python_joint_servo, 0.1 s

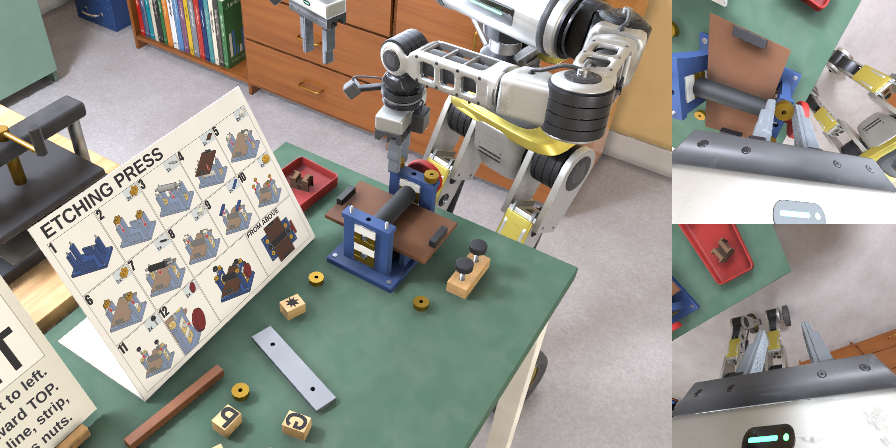R joints 132 66 -115 133 -68 89 -117, 304 -235 1042, 0 0 -100, 0 -100 0, 48. L joints 101 25 -98 113 -82 84 -160, 358 44 970, 0 0 -100, -92 -39 0, 25. Torso joints 406. Base. Camera 1111 743 1761, -48 -55 -68, -75 66 0
right.servo_j([2.312, 1.144, -2.014, 2.321, -1.192, 1.551, -2.034])
right.gripper.move(0.048)
left.servo_j([1.757, 0.431, -1.704, 1.970, -1.434, 1.460, -2.796])
left.gripper.move(0.025)
torso.move(0.406)
base.move(0.000, 0.000, 0.000)

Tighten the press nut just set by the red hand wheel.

left.servo_j([1.757, 0.428, -1.704, 1.966, -1.434, 1.460, -2.792])
left.gripper.move(0.000)
